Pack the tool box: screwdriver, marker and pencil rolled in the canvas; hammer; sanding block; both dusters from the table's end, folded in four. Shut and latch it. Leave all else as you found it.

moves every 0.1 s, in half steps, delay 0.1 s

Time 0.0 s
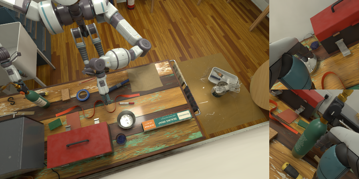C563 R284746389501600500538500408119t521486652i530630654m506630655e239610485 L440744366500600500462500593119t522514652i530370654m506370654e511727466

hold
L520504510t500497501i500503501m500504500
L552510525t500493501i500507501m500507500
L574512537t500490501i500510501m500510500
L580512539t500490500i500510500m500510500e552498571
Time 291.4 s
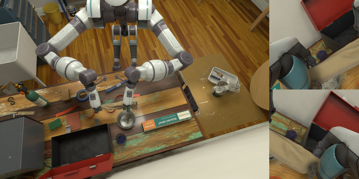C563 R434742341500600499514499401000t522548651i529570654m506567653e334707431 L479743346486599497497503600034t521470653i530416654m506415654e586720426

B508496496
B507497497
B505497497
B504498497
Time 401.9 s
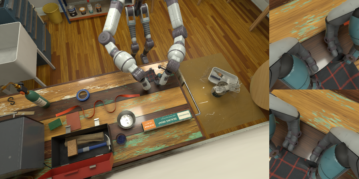C563 R523785416504577564539558428020t521538653i530578654m506578654e436729487 L545785424461576551493442581020t521462653i530422654m506422655e600745526

R502472483490498497500t500495500i500505500m500504500 L508470484489500496500t500505500i500495500m500496500
R497450492481500495500t500495500m500505500 L506450495482500493500t500505500m500495500
R493438498477500493500 L507438502478500494500
R493442498480500493500e454482510 L507444502478500494500
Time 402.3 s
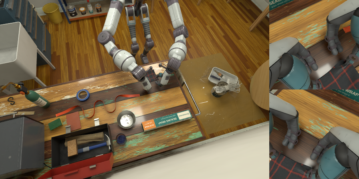C563 R523776413507583555541548422029t521533653i530583654m506583654e431726488 L547776422464583542491452587029t521467653i530417654m505417655e605744527

R496466498489500496500 L503468500488500497500
R499490498496500498500 L502492499
hold
L502500499500500500500
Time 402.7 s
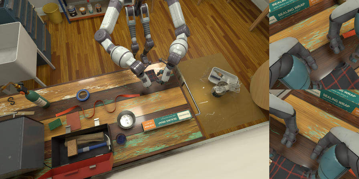C563 R523772412508586550542543420030t521533653i530583654m506583654e428725489 L548772422465586537491457590030t521467653i530417654m505416655e607744528

L500498500
hold
hold
R507494520493488498500t500496500i500503500m500503500 L520494503491510502500t500503500i500497500m500497500
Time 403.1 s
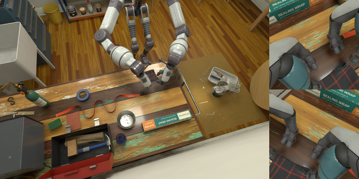C563 R523772412508586550542543420030t521533653i530583654m506584654e428725489 L548772422465586537491457590030t521467653i530417654m505416655e607744528

R515484539488478494500t500493500i500507500m500507500 L539486505482520503500t500507500i500493500m500493500
R516478548485474494500t500493500i500507500 L552482508479524506500t500507500i500493500
R516480548485474494500 L550482510479524506500e549506528
R516482543487474493500 L549486508481524505500
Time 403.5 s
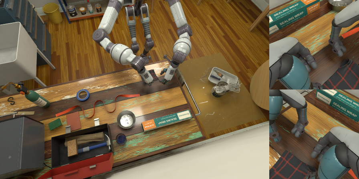C563 R526768421504591541558532425044t521526653i530590654m506590655e422726491 L557769423468590530507471595044t521474653i530410654m505410655e616746534

R516482543487474493500 L548484506481524505500
R515482546487474493500 L548486506479524506500
R515482546487474493500 L548484506479524506500
R517480545487472493500 L549484508481524505500
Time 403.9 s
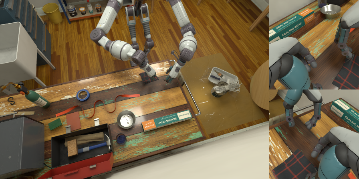C563 R529764431501595531573520435045t521526653i530591654m506590655e416727494 L568765423470593521526487596045t521474653i530409654m505410655e625748540

R518482547487472493500e480496507 L546484508481524505500
R534492544490474497500 L548486506479522506500
R554500547491474502500 L549488508481524505500
R565504549491474504500 L554496511482524503500
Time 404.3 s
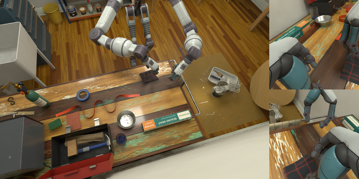C563 R537762441498598522585513450045t521526653i530591654m506590655e417727494 L578762425470595512543502590045t521474653i530409654m505410655e631749545

R565504549492476506500 L556506517481526502500
R564504547492474506500 L555510523481526502500
R565502549491474504500 L554508521483526501500
R562502548491474504500e549498482 L557510522482526499500
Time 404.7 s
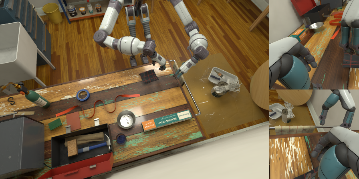C563 R550763451490599514593514466045t521526653i530591654m506590655e427729490 L590763429471596504560515579045t521474653i530409654m505410655e636751551

R562506548491474504500e549496482 L554510521482526499500
R563504550491474504500 L557510522483526501500
R563504550491474504500 L557510522483526501500
R562502548491474504500 L557510522480526500500
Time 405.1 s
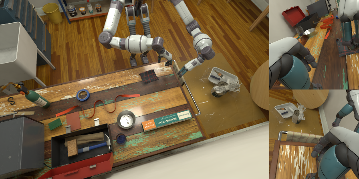C563 R564764461485599504597516484045t521526653i530591654m506590655e439729487 L603765433471596496574525563045t521474653i530409654m505410655e640752556

R562506548492476506500 L554512521483526501500
R564514541495480506500 L542518518487520500500
R568524533496482508500 L529526515489516499500
R569530531498482507500e575498493 L524532512492514499500
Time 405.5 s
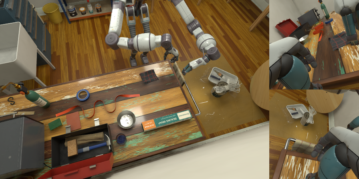C563 R578767470479598496598521499045t521525653i530591654m506590655e454729484 L612770437470595489583532547045t521474653i530409654m505410655e642753559

R567530529498482507500 L524530512492514499500
R567528529496484508500 L525530513492514499500
R567528532497484510500 L527530515492514499500
R567526532497484510500 L527530515490514497500
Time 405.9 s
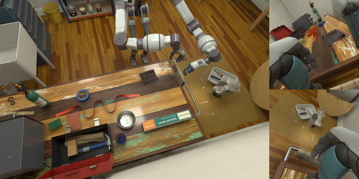C563 R592773476473596492595527511045t521525653i530591654m506590655e471729484 L618776439469594486587534535045t521474653i530409654m505410655e642753560

R569528531498484507500 L524528512492514499500
R569528531498482507500 L513516507496508498500
R562528528496484508500 L504504502499502498500
R537516519e545494506 L500500500
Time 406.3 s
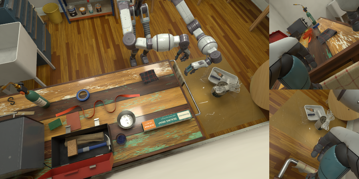C563 R607779482469594486591534523045t521526653i530591654m506590655e489730486 L621780441469594484590534528045t521474653i530409654m505410655e643754561

hold
R499498498
hold
R499502498500498500500 L499502498
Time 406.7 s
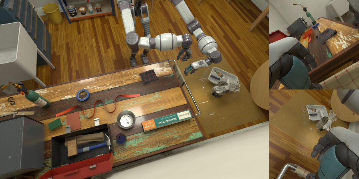C563 R608780483468594485591534523045t521525653i530591654m506590655e491729486 L621780441469594484590534528045t521474653i530409654m505410655e643754561

R500516497497498510500 L495514496502500493500
R502530496495500516500 L487524493503500488500
R505536496495502519500 L481528489505498486500e498496494
R504536495493502520500 L481530489505498486500
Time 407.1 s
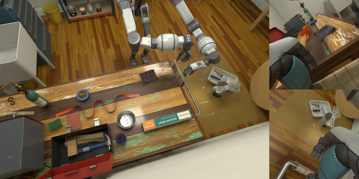C563 R608785482459590483587544522045t521525653i530591654m506590655e496728487 L619784440476596486592527529045t521474653i530409654m505410655e642753560

R502536496493502520500 L484530489503500485500
R500534497495500519500 L483530491505500486500
R496530495496500511500 L487528493
R491526494 L492526496500500497500
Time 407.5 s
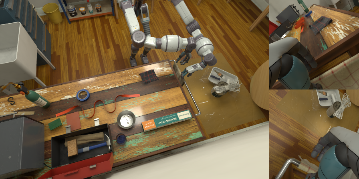C563 R608792481448583480581556519045t521525653i530591654m506590655e504728490 L616791438485598489594518530045t521474653i530409654m505410655e640753557

R486524495 L495526496
R485520497 L495526496
R485520494 L496526498
R487520493 L499524498
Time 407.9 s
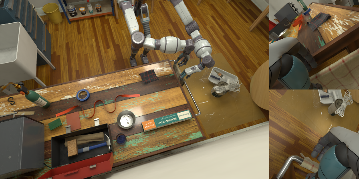C563 R605797480448583480581555519045t521525653i530591654m506590655e501731490 L615797437485598489594518530045t521474653i530409654m505410655e638755557

R492514496 L499516498
hold
hold
Rt501503500i500499500m500498500 Lt500498500i500501500m500502500
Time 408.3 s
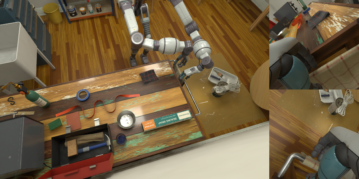C563 R604799479448583480581555519045t521525653i530591654m506590655e500732490 L614799437485598488594518530045t521474653i530409654m505410655e637756557

Rt501506500i500496500m500495500 Lt500494500i500505500m500506500
Rm500495500 Lt500495500
Rt500504500i500496500m500495500 Lt500496500i500505500m500506500
Rt500504500i500496500m500495500 Lt500497500i500505500m500506500
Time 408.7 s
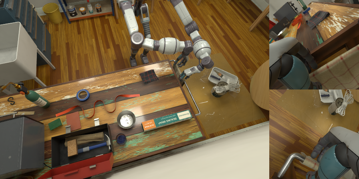C563 R604799479448583480581555519034t522531653i530587654m506585655e500732490 L614799437485598488594518530034t521469653i530414654m505416655e638756557

Ri500496500m500495500 Lt500497500i500505500m500506500
Rt500503500i500496500m500495500 Lt500497500i500505500m500506500
Rt500504500i500496500m500495500 Lt500496500i500505500m500506500
Ri500496500m500495500 Lt500496500i500505500m500506499
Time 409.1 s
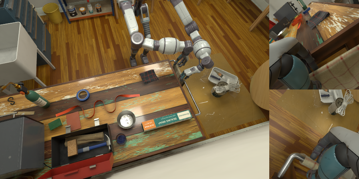C563 R604799479448583480581555519025t522535653i530581654m506580655e500732490 L614799437485598488594518530024t521466653i530421655m505422655e637756557

Rt500504500i500496500m500494499 Lt500496500i500505500m500507499
Rt499504500i500496500m500498499 Lt500496500i500505500m500502499
Rt499504500i500496500 Lt500496500i500505500
Rt500504500i500495500 Lt500496500i500506500
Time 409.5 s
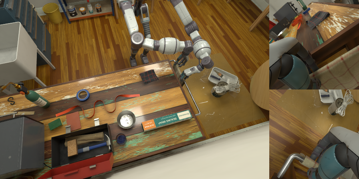C563 R604799480448583480581555519018t521540653i530578655m506579655e500732490 L614798437485598488594518530018t522462653i530424655m505423655e637756557

Rt500504500i500494500 Lt500495500i500502499
Rt500504500i500498500 Lt500494500
Rt500505500 Lt500496499i500507498m501503499
Rt500506500i500498499 Lt500494498i500510498m501504498
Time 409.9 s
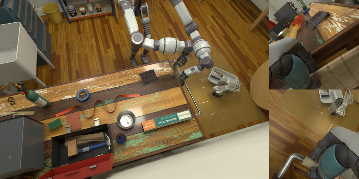C563 R604799480448583480581555519016t521542654i530578656m506579655e500731490 L614798437485598488594518530017t521460654i530424655m505422655e638755557

Rt500503499i500494499
Rt501507498i500491498m500496499 Lm500504499
hold
hold
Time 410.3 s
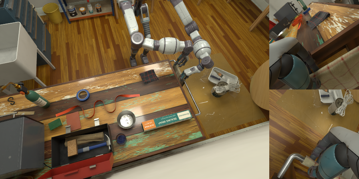C563 R604799480448583480581555519015t521542654i531578656m506579655e500731490 L614798437485598488594518530016t521461654i530425656m506424655e637755557

hold
hold
hold
hold
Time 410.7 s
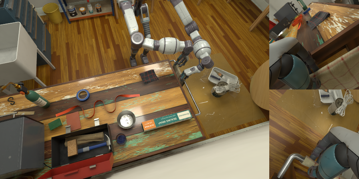C563 R604799480448583480581555519015t521542654i531578656m506579655e500731490 L614798437485598488594518530016t521461654i530425656m506424655e637755557

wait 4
R499500498 L503502500
R500498500 L504500502
R500496500 L504498502
R503494500 L504496502
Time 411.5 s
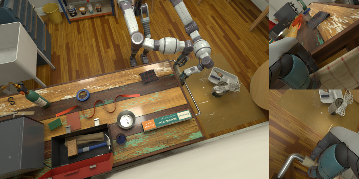C563 R604798480448583480581555519015t521543654i531578656m506578655e500731490 L614798437485598488594518530016t521461654i530425656m506424655e638755557

R503494500 L504494502
R501494502 L504494502
R500496500i499493498 L504496502
R502496499 L504498502
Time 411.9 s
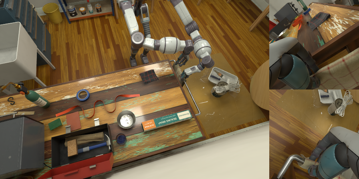C563 R605797480448583480581555519008t522546653i530575655m506576654e501731490 L614796437485598488594518530010t521457653i530427656m506426654e638755557

R502498499e505490496 L503498500
R500498500 L503498500
R500496500t500502499 L504498502
R503496500m500499500 L504498502t500499500
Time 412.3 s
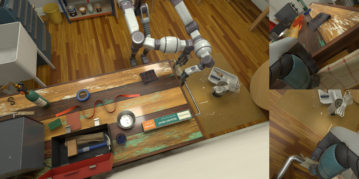C563 R605796480448583480581555519005t522549652i530572654m506575654e501729489 L615795437485598488594518530006t521455652i530431654m506427654e639755557

R503494500 L503498500
R503496500 L502496499
R503496500 L500494500t500499500m500501500
R504496502 L500494500i500501500
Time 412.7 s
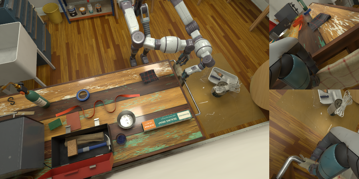C563 R606795480448583480581555519003t522549652i530570654m506575654e502729489 L615794437485598488594518530004t521455652i530433654m506427654e639755557

R504494502 L501494502t500499500i500501500
L501494502t500499500i500502500m500501500
R500498500 Lt500498500
R500498500 Lm500501500
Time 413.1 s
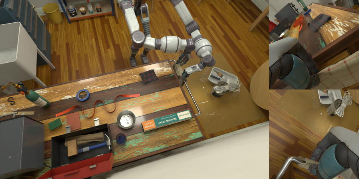C563 R606794481448583480581555519003t522549652i530570654m506575654e503729489 L615793437485598488594518530002t521454653i530434654m506428654e639754557

Li500502500m500501500
Lt500498499m500502499
Lt500497499i500503499
hold
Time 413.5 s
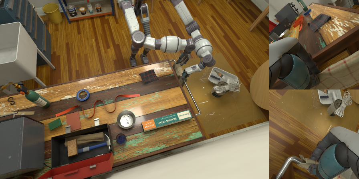C563 R606794480448583480581555519003t522549652i530570654m506575654e503728489 L615793437485598488594518530001t521454653i530434654m506430654e639754557

Lm500501500
hold
hold
R501500502 L500498500
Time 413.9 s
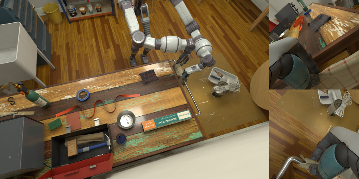C563 R606794480448583480581555519003t522549652i530570654m506575654e503728489 L615793437485598488594518530001t521453652i530434654m506430654e639754557

R501498502t501508498i500494498m500498499 L500496500t501491497i499507497m500502499
R503496500t502517494i500488496m500495498 L501496502t502481494i499513495m500505498
R503494500t503524490i499484494m501492497 L501494502t503474489i499518492m500508496
R501490502i499483493 L503488500
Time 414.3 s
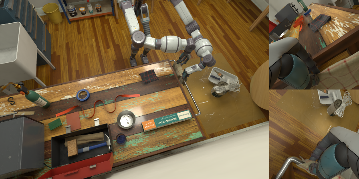C563 R607793481448583480581555519000t521552652i530569654m506570652e503728489 L615792438485598488594518530000t521451652i531434654m506434652e639754558

R501484502t503523490 L503482500t504475489i498519492m501505498
R501482502i500482493m500496498 L502478503
R501484502t504524490 L502480503
R500490500 L501488502t504475490i497519492m500505498
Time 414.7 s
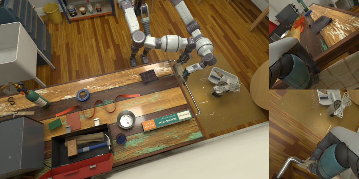C563 R607790481448583480581555519000t521552651i530569654m506569652e503727489 L616788438485598488594518530000t521451652i532435655m507435652e641753558

L500496500
hold
R500500500 Lt504474490m500506498
Ri499481492
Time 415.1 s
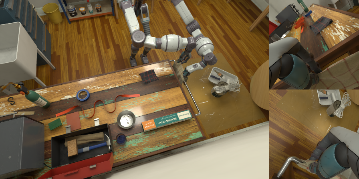C563 R607790481448583480581555519000t521552652i530570654m506569652e503727489 L616788438485598488594518530000t521450652i535436655m506434653e641753558

Lt503474489i493518492
Li493519492m501507497
Li496521491
hold
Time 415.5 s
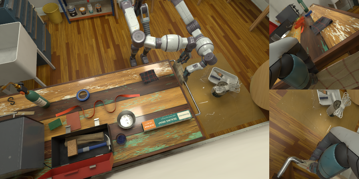C563 R607790481448583480581555519000t521552652i529570654m506569652e503727489 L616787438485598488594518530000t518450652i529435655m506433654e641753558

Lt507473489
hold
Li493517492
hold
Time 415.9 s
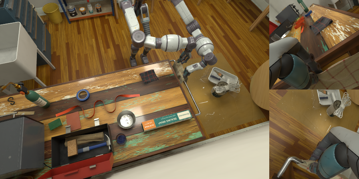C563 R607790481448583480581555519000t521552652i529570654m506569652e503727489 L616787438485598488594518530000t518448652i533437655m506432654e641753558

Li496519491m500510495
Rm500496498 Li503521491
hold
hold
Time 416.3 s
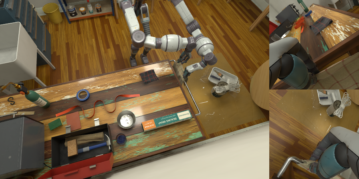C563 R607790481448583480581555519000t521553652i529570654m506569652e503727489 L616787438485598488594518530000t514448651i528436655m505431655e641753558

hold
hold
hold
hold
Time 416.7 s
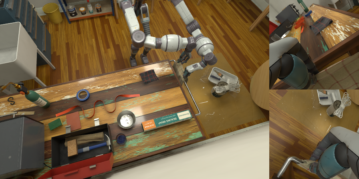C563 R607790481448583480581555519000t521553652i529570654m506569652e503727489 L616787438485598488594518530000t514448651i527436655m505431655e641753558

R496482501501500494500 L500484500500500497500
R492466499503500488500 L497470500502500496500
R489458499505498484500 L497462500502500496500
R488460501506498485500 L496462501502502496500
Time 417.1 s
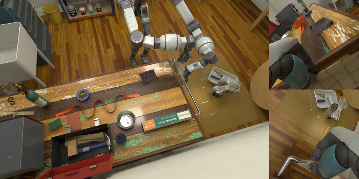C563 R606784481455587481585549521000t521553652i529570654m506569652e497726487 L616782438487599489594516531000t514448651i527436655m505431655e642751557

R490460500506500485500 L498464501502502496500
R492460499506500485500 L500466500504500495500e511478491
R490460500505500486500e461494489 L499464498504500495500
R488460501505498486500e463494491 L497462500502502496500
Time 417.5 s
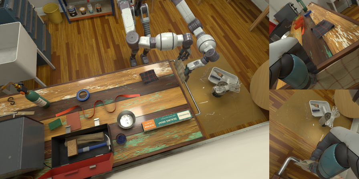C563 R604775481465592484590538523000t521552652i529570654m506569652e489726485 L615774438491599491595512530000t514448651i527436655m505431655e644747555

R490460503506498485500e464498492 L495464504502502496500
R489462506506500485500 L496462505502502496500
R490462507506498485500 L495462506503500498500
R489462506506498485500 L494462505503500498500
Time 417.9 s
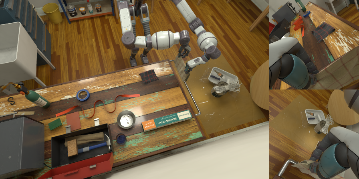C563 R603767482476596488593526525000t521552652i529570654m506569652e482726483 L614766440493600493595509530000t514448651i527436655m505431655e645744554

R489462506506498485500 L494464505502502496500
R486462505506498485500 L492462506504502495500
R489462506506498485500 L492462506
R488466507507498487500 L492464506502502496500
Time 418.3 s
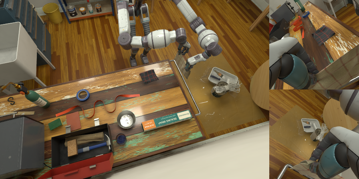C563 R601758483488599492595514528000t521552652i529570654m506569652e475727483 L613758441496600495596505529000t514448651i527436655m505431655e646740552

R483482513506500491500 L487480513502502496500
R477498523504500492500 L477498520503500498500
R472506526504500492500 L475508524
R472506526504500495500 L475506524502500499500
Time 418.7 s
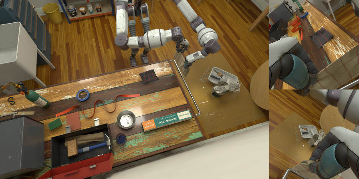C563 R596756487495600495596507528000t521552652i529570654m506569652e467731484 L609756445498600496596502529000t514448651i527436655m505431655e646741554

R474506525504500495500 L475506524502500499500
R474506525504500495500e462512506 L475506524502500499500
R472506526504500495500 L475506524503500498500
R474506525504500495500 L476506521
